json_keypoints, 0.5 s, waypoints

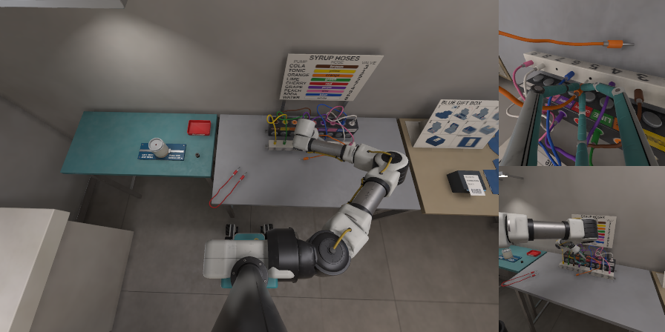R 617 -377 105, 26 -42 -87, 48 84 -27, 8, tips 0 -12 198, 5 1 198, -12 8 199. Base. Head 0 68. Camera 33 -10 1167, 37 0 -93, 0 -100 0
{"arm": {"points": [586.2, -325.9, 208.7, 610.5, -388.4, 108.3, 623.8, -365.3, 100.9], "thumb": [0.0, -11.7, 198.4], "index": [4.5, 1.1, 198.4], "middle": [-11.8, 7.8, 199.3]}, "base": [0.0, 0.0, 0.000], "head": [0.001, 1.186]}

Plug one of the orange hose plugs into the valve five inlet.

{"arm": {"points": [592.2, -325.6, 196.3, 613.8, -383.0, 92.7, 623.2, -366.2, 87.3], "thumb": [0.0, -3.3, 195.3], "index": [-6.6, -3.5, 193.6], "middle": [-0.8, -2.2, 194.3]}, "base": [0.0, 0.1, 0.000]}
